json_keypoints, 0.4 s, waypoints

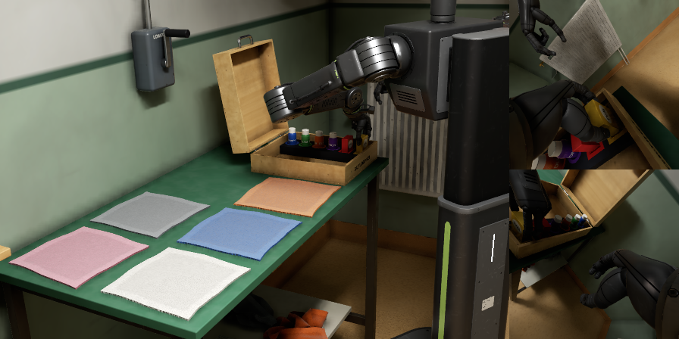R 511 -233 982, 0 0 -100, 71 70 0, 37, tips 13 14 105, 20 64 106, 5 65 106, -9 34 55, -18 33 50. L 420 -46 898, 1 0 -100, -47 88 -1, 45, tips 13 -8 104, 20 -66 105, 5 -66 105, -9 -36 47, -18 -35 43. Base. Camera -1177 1295 1532, 82 -47 -33, -51 -86 -4
{"right": {"points": [510.2, -233.6, 1102.4, 490.2, -253.4, 982.3, 531.1, -213.1, 982.5], "thumb": [12.7, 14.4, 104.7], "index": [19.8, 64.3, 105.7], "middle": [5.3, 64.6, 105.7], "ring": [-8.5, 33.8, 55.3], "little": [-18.1, 33.0, 50.0]}, "left": {"points": [418.9, -45.7, 1017.6, 404.6, -17.2, 897.4, 435.4, -74.6, 897.9], "thumb": [12.7, -8.4, 104.4], "index": [20.0, -66.3, 105.3], "middle": [4.6, -65.9, 105.4], "ring": [-8.7, -36.1, 47.2], "little": [-18.4, -35.2, 42.7]}, "base": [0.0, 0.0, 0.000]}

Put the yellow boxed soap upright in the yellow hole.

{"right": {"points": [510.2, -233.5, 1102.4, 489.9, -253.5, 982.3, 531.2, -212.8, 982.5], "thumb": [12.6, 13.9, 104.7], "index": [19.8, 64.5, 105.7], "middle": [5.3, 64.2, 105.7], "ring": [-8.6, 33.8, 55.2], "little": [-17.8, 33.0, 50.1]}, "left": {"points": [418.5, -45.4, 1010.7, 407.7, -23.4, 890.5, 431.6, -67.9, 890.9], "thumb": [13.0, -24.4, 102.5], "index": [19.0, -58.8, 104.7], "middle": [5.3, -57.4, 103.4], "ring": [-9.0, -35.5, 47.0], "little": [-18.1, -35.2, 42.6]}, "base": [-0.1, 0.1, 0.000]}
